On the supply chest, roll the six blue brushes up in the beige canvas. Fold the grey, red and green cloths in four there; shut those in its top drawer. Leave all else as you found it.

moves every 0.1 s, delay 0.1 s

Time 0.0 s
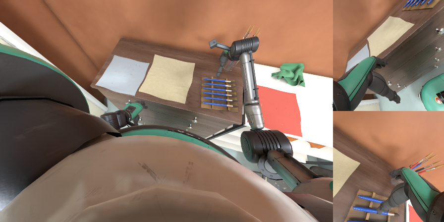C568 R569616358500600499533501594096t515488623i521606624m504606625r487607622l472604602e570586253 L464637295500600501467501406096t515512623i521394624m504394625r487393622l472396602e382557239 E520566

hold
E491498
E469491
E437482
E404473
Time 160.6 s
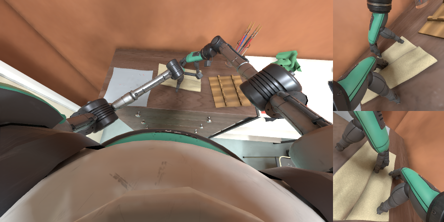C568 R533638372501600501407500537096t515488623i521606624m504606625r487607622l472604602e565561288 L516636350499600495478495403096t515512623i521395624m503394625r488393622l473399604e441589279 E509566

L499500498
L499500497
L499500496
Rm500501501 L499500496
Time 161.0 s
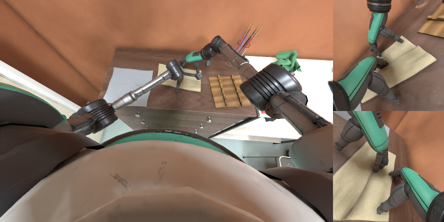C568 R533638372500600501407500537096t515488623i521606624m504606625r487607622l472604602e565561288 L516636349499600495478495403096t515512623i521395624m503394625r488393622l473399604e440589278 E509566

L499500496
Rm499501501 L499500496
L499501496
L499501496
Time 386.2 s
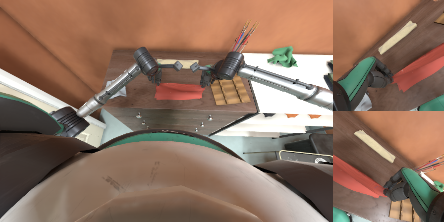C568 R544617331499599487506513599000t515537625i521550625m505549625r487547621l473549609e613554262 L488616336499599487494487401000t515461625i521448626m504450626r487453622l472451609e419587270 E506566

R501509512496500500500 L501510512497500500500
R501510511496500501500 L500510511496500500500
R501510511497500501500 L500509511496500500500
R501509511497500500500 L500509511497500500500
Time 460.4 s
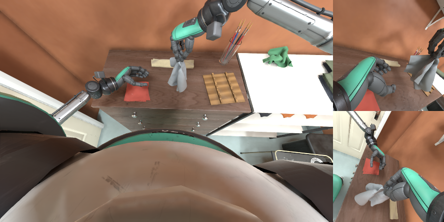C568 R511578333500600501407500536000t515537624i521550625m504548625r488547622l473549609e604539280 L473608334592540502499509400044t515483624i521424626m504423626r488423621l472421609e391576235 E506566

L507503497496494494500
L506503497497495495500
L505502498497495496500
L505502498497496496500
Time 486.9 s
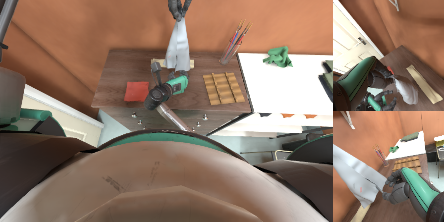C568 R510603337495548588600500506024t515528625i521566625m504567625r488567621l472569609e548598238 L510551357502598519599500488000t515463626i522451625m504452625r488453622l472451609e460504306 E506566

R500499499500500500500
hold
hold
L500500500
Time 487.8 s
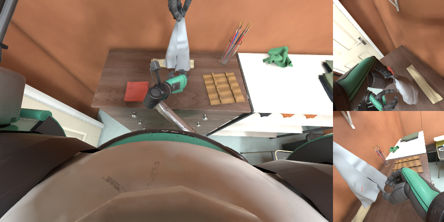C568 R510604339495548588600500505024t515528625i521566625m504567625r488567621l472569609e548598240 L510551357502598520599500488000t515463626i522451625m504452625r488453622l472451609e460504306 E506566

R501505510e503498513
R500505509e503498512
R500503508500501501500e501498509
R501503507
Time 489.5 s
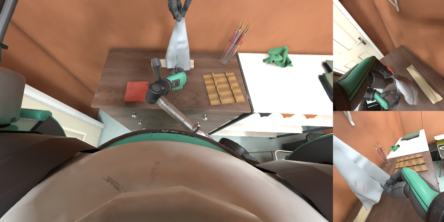C568 R510607344496548588600500505000t515540625i521554626m504554626r488557621l472556609e549597246 L510551357502598519599500488000t515463626i522451625m504452625r488453622l472451609e460504306 E506566

Rt500505499m500494499r500495500l501495500
Rt500507497i499494498m500498498r500493500l501496500
Rt501514496i499491497m500496498
Rt501519494i499489496m501495498
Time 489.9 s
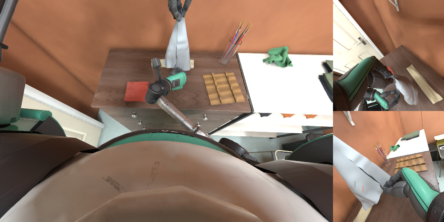C568 R510607344496548588600500505000t515539626i522551626m504550626r488550622l472550609e549597246 L510551357502598519599500488000t515463626i522451625m504452625r488453622l472451609e460504306 E506566

hold
hold
hold
hold
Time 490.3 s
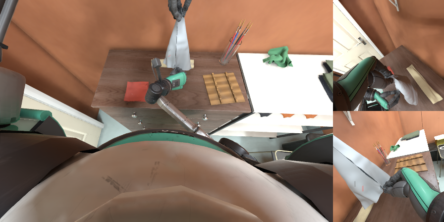C568 R510607344496548588600500505000t515541626i523550626m504549626r488547622l473549609e549597246 L510551357502598519599500488000t515463626i522451625m504452625r488453622l472451609e460504306 E506566

hold
hold
hold
hold
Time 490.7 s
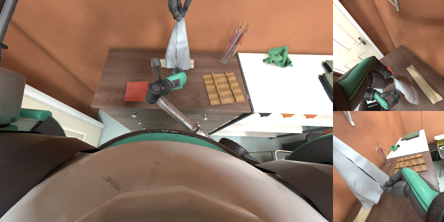C568 R510607344496548588600500505000t515541626i523550626m505549626r488547622l473549609e549597246 L510551357502598519599500488000t515463626i522451625m504452625r488453622l472451609e460504306 E506566

hold
hold
hold
hold
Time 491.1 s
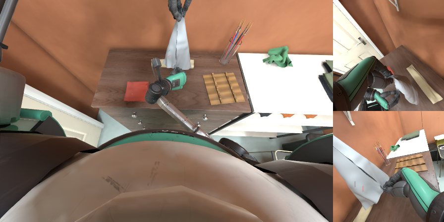C568 R510607344496548588600500505000t515541626i523550626m505549626r488547622l473549609e549597246 L510551357502598519599500488000t515463626i522451625m504452625r488453622l472451609e460504306 E506566

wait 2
R501499500502498499500 L498499500500503500500e497496500
R502498501504497499500 L496498501500505500500e493492499
R503497501505496499500 L494498502500507500500e488492499
R503496502507495499500 L492498502500509501500e487493500
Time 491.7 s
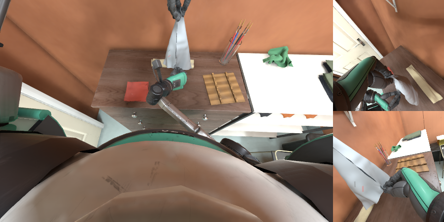C568 R511607345494545589600499507000t515541626i523550626m505549626r488547622l473549609e551597246 L509551357503598519599500484000t515463626i522451625m504452625r488453622l472451609e458502306 E506566

R504496502508494498500 L490498503500510501500
R505496502509493498500 L489498503500511501500
R505496502509492498500 L488500502500512501500
R505495502509492498500 L488500502500512501500
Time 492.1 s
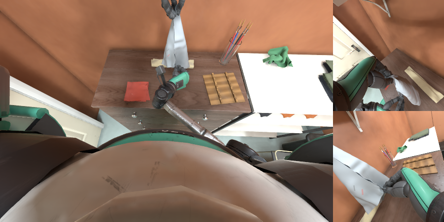C568 R512605346487535593599495516000t514541626i523550626m505550626r488547622l473549609e558597245 L505550358504598519595502470000t514463626i522451625m504452625r488453622l472451609e451500306 E506566

R505495502509492497500 L487500502500512501500
R505494502508492495500 L486500502500512501500
R506494503507492495500 L486502501500512501500
R506495503507492495500 L486503501500512501500
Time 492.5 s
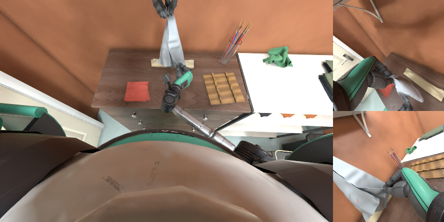C568 R514602347477524594596488526000t514541626i523550626m505550626r488547622l473549609e567597244 L499550359506598518588503452000t514463626i522451625m504452625r488453622l472451609e441498306 E506566

R505495502507492495500 L485504502500512501500
R505494502507492495500 L485504502500512501500
R505494502507491494500 L486505501500512501500e476498494
R506495502506491494500 L486506501500512501500
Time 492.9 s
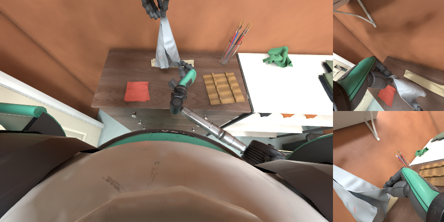C568 R516600348467516593591478536000t514541626i523550626m505550626r488547622l473549609e575594244 L493552360508598517578505437000t514463625i522451625m504452625r488453622l472451609e431499304 E506566

R506495502505491493500 L486508500500512501500
R505494502505491493500 L486510499500513501500
R505494502505491493500 L486511499500513501500
R505494502504492493500e520488505 L486512499500512501500
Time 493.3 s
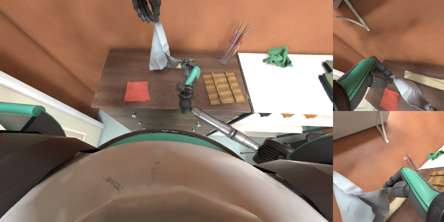C568 R518597349456512589582465546000t514542626i523550626m505549626r488547622l473549609e584591245 L487555360509598516564506424000t514463625i522451625m504452625r488453622l472451609e420499302 E506566

R505494502504492492500 L488512499500512501500
R505494502503491492500 L490511499501512501500
R505494502503491492500t502517494 L492512498501512501500
R505493501502492491500 L492512498500511501500
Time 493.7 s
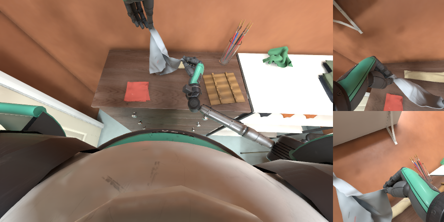C568 R520595350445514582569452554000t514542626i523550625m504550626r488547622l473549609e595584247 L481562360510598514547508412000t514463625i522452625m504452626r488453622l472451609e409503298 E506566

R505494501502493492500 L493512498500510501500
R504495501502493493500m500495498 L494512498500510501500e489504494
R503496501501494494500 L496511498500509501500e490502494
R503496501501495494500 L497508498500507500500
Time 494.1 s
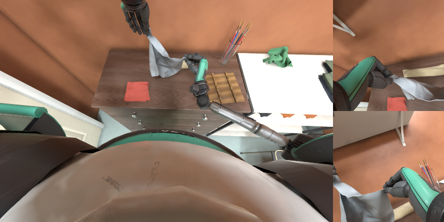C568 R521593350439517577558444559000t514542625i523549625m504550626r488547622l473549609e600581247 L479566359510599513534509406000t514463625i522452625m504452626r488453622l472451609e405505296 E506566

R502497500501496495500 L498507498500506500500
R502497500501497497500 L498505499500505500500
L499503499
hold
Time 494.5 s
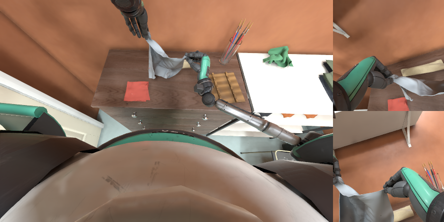C568 R522591350436521574550439561000t513542625i523549625m504549626r488547622l473549609e603577248 L478569358511599512524509403000t514463625i522452625m504452626r488453622l472451609e402506294 E506566

hold
R500500500500500499500
hold
R500500500500500500500
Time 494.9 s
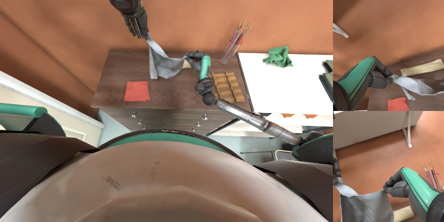C568 R522591350435521573550439561000t513542625i523549625m504549626r488547622l473549609e603577248 L478570358511599512524509403000t514463625i522452625m504452626r488453622l472451609e402507294 E506566

hold
hold
hold
hold
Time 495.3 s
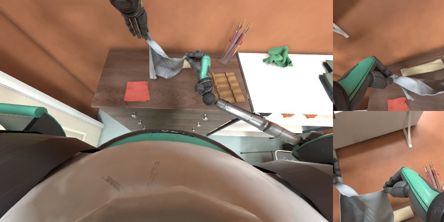C568 R522591350435521573550439561000t513542625i523549625m504549626r488547622l473549609e603577248 L478570358511599512524509403000t514463625i522452625m504452626r488453622l472451609e402507294 E506566

hold
hold
hold
R500499500500498498500 L500500500500501501500
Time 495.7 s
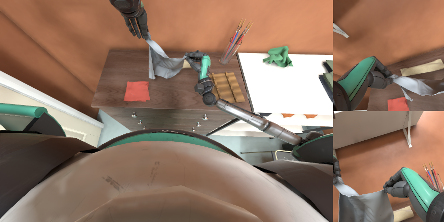C568 R522591350435521573550439561000t513542625i523549625m504549626r488547622l473549609e603577248 L478570358511599512524509403000t514463625i522452625m504452626r488453622l472451609e402507294 E506566

R500499500500497497500 L500500499
R500499500499496496500
R500499501499495495500 L500500499500501500500
R500499501500494495500 L500500499499501501500
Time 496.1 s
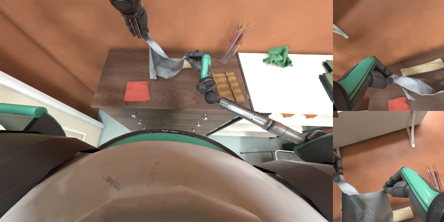C568 R522591350433525570544437564000t513542625i523549625m504549626r488547622l473549609e605576248 L478570358510599512523509403000t514463625i522452625m504452626r488453622l472451609e402507294 E506566

R500499501500494494500 L501500499499501501500
R501499501499493493500 L501499499499502501500
R501499501498492492500 L500500498
R500498501499492492500 L500500498500502500500
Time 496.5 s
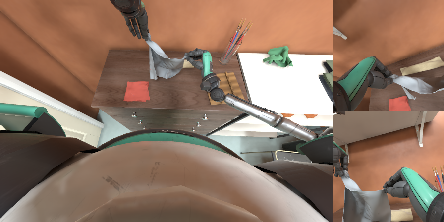C568 R522591350429532563531434569000t514542625i523549625m504550626r488547622l473549609e608572249 L478570357509599510521508402000t514463625i522452625m504452626r488453622l472451609e402506294 E506566

R500498501499492492500 L501500498500502501500
R500499501499492491500 L501500499499502501500
R500499501499492491500 L501500499499502501500
R500499501498492491500 L500500498499502501500
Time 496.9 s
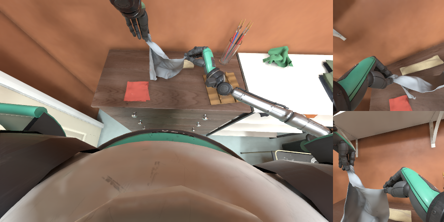C568 R522591350427542554514432572000t514542625i523549625m504550626r488547622l473549609e611567250 L478570357508599509518507402000t514463625i522452625m504452626r488453622l472451609e402506294 E506566

R500498501498492491500 L500500498499502501500
R500498501498492491500 L500500498499502500500
R500499501498492490500 L501500498500502500500
R500498501498493490500e504487507 L501500498500503501500
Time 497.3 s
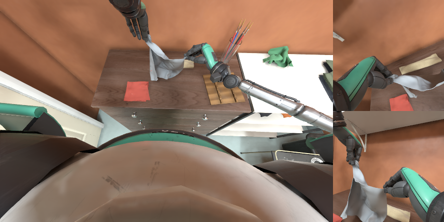C568 R522591350428554543495434575000t514542625i523549625m504550626r488547622l473549609e613563252 L478570356508599508515506401000t514463625i522452625m504452626r488453622l472451609e401506294 E506566

R499498500498493491500 L501500498499503501500
R499498500498492491500e503486509 L500500499499502501500
R499498501497492491500e505478514 L500500499499502501500
R499497501497492491500 L501500498499502501500
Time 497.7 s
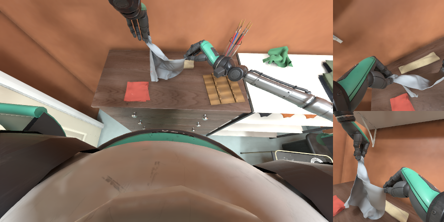C568 R522592350432565533478438575000t513542625i523550625m504550626r488547622l473549609e615558255 L479571355506600506511506401000t513463625i522452625m504452626r488453622l472451609e401507294 E506566

R499498501497493491500 L501500498499502501500
R499498501497493491500 L501499498499502501500
R499498500497493490500 L500500498499503501500
R499498500497493490500 L500500498
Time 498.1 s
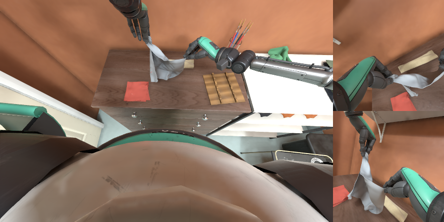C568 R521591350438575524462445574000t513542625i523550625m504550626r488547622l473549609e616541264 L479571354505600505508504400000t513463625i522452625m504452626r488453622l472451609e401506293 E506566

R499499499496494491500 L500500498500502501500
R501498500497496494500
hold
hold
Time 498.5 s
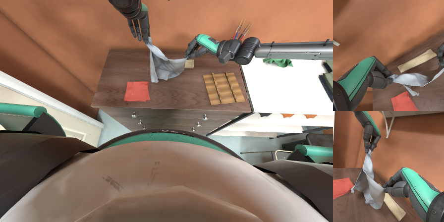C568 R522591350445582516451453573000t513542625i523550625m504550626r488547622l473549609e613525272 L479571354504600504505504400000t513463625i522452625m504452626r488453622l472451609e401506293 E506566

hold
hold
hold
R498499499498504499500 L500500499499501500500
R499498498496509497500 L501500497
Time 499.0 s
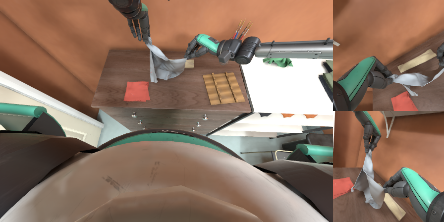C568 R522591350445582516451453573000t513542625i523550625m504550626r488547622l473549609e612524273 L479571354504600504505504400000t513463625i522452625m504452626r488453622l472451609e401506293 E506566

R503497496495510496500 L502500496500501501500
R508496496495511496500 L502500496500501501500
R507494497495511497500 L502500496500502501500
R507493497495511497500 L501500496
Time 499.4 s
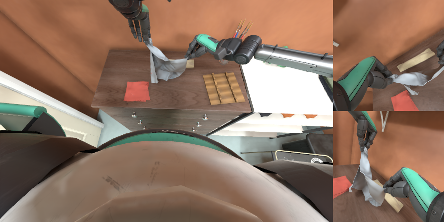C568 R523590349452586517459461583000t514542625i523550625m504550627r488547622l473549609e616539265 L480571353503600504504503400000t513463625i522452625m504452626r488453622l472451609e401506294 E506566

R507492496495510497500e503498495 L501500496499501500500
R507492495495510496500 L501500496499501500500
R508491494495510496500 L502500496
R508492493495510497500 L502501495500501501500
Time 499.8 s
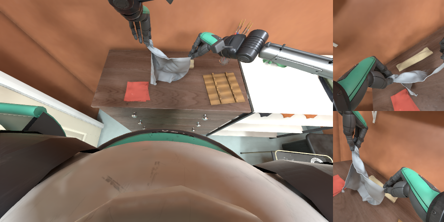C568 R527587347459590518472469591000t514542625i523550625m504550627r488547622l473549609e618540262 L480571351503600503501503400000t513463625i522452625m504452626r488453622l472451609e401506293 E506566

R508491494495510497500 L502501494499502501500
R507492494494510496500 L502500494
R507492493494510496500 L502500494500501500500
R506492493494509495500 L502501494500501501500
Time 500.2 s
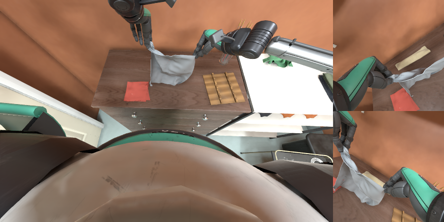C568 R531584344467593516485478596000t514542625i523550625m504550627r488547622l473549609e619539261 L481572348502600502499502400000t513463625i522452625m504452626r488453622l472451609e401506293 E506566

R506491493495508493500 L501501494499501501500e500495499
R506491493495506492500 L501501493499502501500
R506491493494505492500 L501501492
R505492492494504492500 L501501491
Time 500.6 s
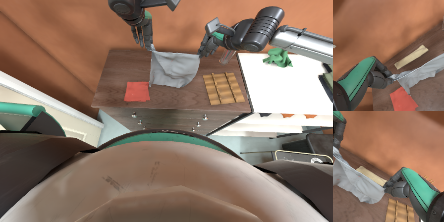C568 R534581341477597512495486599000t514542625i523550626m504550627r488547622l473549609e618536263 L482572346501600501497501400000t513463625i522452625m504452626r488453622l472451609e401505293 E506566

R504492492495504492500 L501501492500501500500
R504493493496504493500 L501501493
R505493494496503494500 L501501493499501501500
R504494493496503494500 L501501493499501501500
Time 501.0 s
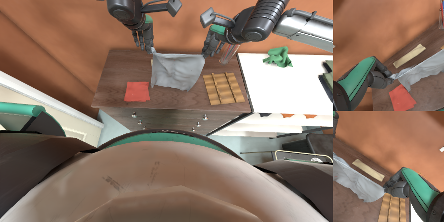C568 R537577338489599506500494600000t514542625i523550626m504550627r488547622l473549609e616534266 L482573342500600501496501400000t513463625i522452625m504452626r488453622l472451609e401505293 E506566

R504494494497503495500 L501501494
R503495495497502496500 L501501495500501500500
R503496496498502496500 L500501495
R503497496498502497500 L500500496
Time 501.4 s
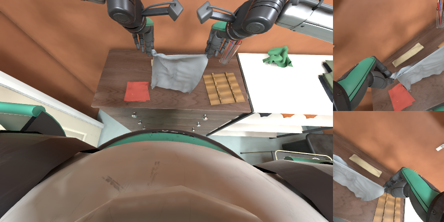C568 R538575335497600502504498600000t514542625i523550626m504550627r488547622l473549609e615532268 L483573340500600500495500400000t514463625i522452625m504452626r488453622l472451609e401505293 E506566

hold
L499500499
R501499500
R501499500500500499500
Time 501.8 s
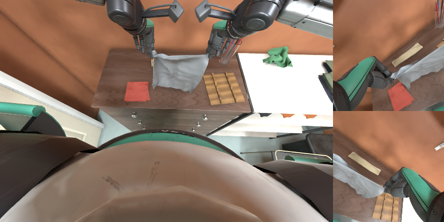C568 R539574334499600500506500600000t514542625i523550626m504550627r488547622l473549609e615532269 L483573339500600500494500400000t514463625i522452625m504452626r488453622l472451609e401505293 E506566

hold
hold
hold
hold
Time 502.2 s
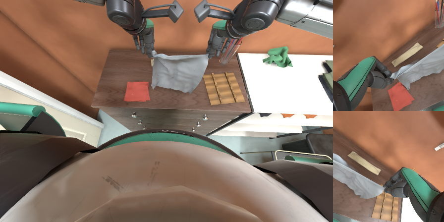C568 R539574334500600500506500600000t514542625i523550626m504550627r488547622l473549609e614532270 L483573338500600500494500400000t514463625i522452625m504452626r488453622l472451609e401505293 E506566

hold
hold
R501500496499500500500 L499500496499500501500
R500500492498500501500 L499500491498500501500
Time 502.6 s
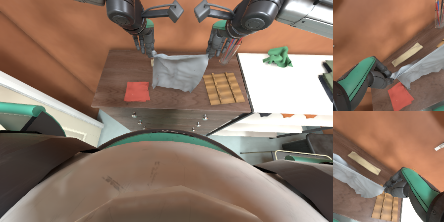C568 R539574334500600500506500600000t514542625i523550626m504550627r488547622l473549609e614532270 L483574338500600500494500400000t514463625i522452625m504452626r488453622l472451609e401505293 E506566

R501500489498500501500 L499500488497500500500
R501500487498500500500 L499500486497500500500
R500501485497500500500e503496496 L498501485497500501500
R500501484496500500500 L498501484496500501500
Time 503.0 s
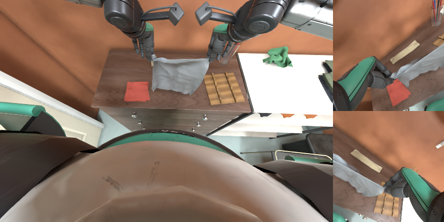C568 R539574328500600496506504600000t514542625i523550626m504550627r488547622l473549609e615531268 L483574333499600496494496400000t514463625i522452625m504452626r488453622l472451609e400505292 E506566

R500502482496500500500 L498502483495500500500e498497497
R500503481496500501500 L498503481495500500500
R499506479495500501500 L498505479496500501500
R499509478495500500500 L497508477496500501500
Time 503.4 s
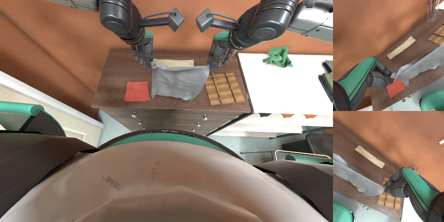C568 R539576320499600491506509599000t514542625i523550626m504550627r488547622l473549609e617530266 L483575325499599490494490401000t514463625i522452625m504452626r488453622l472451609e399505291 E506566

R499512482496500500500 L497512481496500500500
R499515488 L498515488497500500500
R500517498 L499517498
R501518507 L500518507501500501500
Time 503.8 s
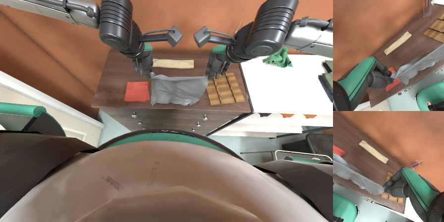C568 R538581314499599486506514599000t514542625i523550626m504550627r488547622l473549609e618532265 L482581318499599486494486401000t514463625i522452625m504452626r488453622l472451609e398507292 E506566

R502519513501500500500 L500519513
R502519516503500500500 L500519516502500500500e506506506
R502518516503500500500 L500518516503500500500e506505506
R502518515503500500500 L500517515e506506506
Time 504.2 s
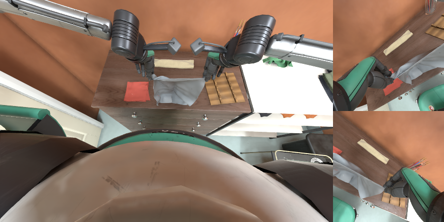C568 R538589319499599488506512599000t514542625i523550626m504550627r488547622l473549609e617535265 L483588324499599488494488401000t514463625i522452625m504452626r488453622l472451609e401510294 E506566

R502517515 L500517514502500500500
R502517515502500500500 L500517515503500500500
R502516516503500500500 L500517516503500500500
R502517516503500500500 L500517516503500499500
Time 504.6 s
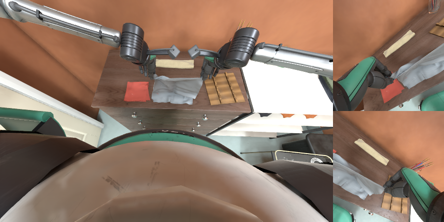C568 R539596326499600491506509599000t514542625i523550626m504550627r488547622l473549609e615539267 L483596330499600491494491401000t514463625i522452625m504452626r488453622l472451609e403513297 E506566

R502517516503500500500 L500517515503500500500
R502516516503500500500e496504505 L500517516502500500500
R502516516e495503506 L500517516502500500500e507506505
R502516516502500500500 L500516516502500500500
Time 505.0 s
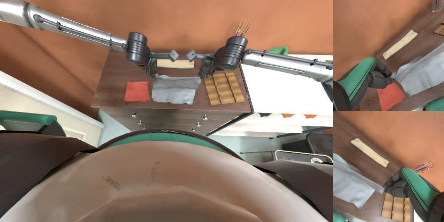C568 R539603333500600495506505600000t514542625i523550626m504550627r488547622l473549609e613541269 L483603337499600494494494400000t514463625i522452625m504452626r488453622l472451609e406517299 E506566

R502516517 L500515516
R502517516502500500500 L500517516501500500500
R502516516 L500517517502500500500
R502516517502500500500 L500516517
